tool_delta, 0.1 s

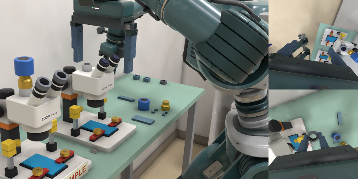R -75 386 1210, -16 98 13, 53 -3 85, 35. L -56 189 668, 0 100 1, -87 -1 48, 110. Base. Camera 541, 2 35 94, 100 -4 0

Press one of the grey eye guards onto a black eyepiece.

R483489450500508486465 L500500500
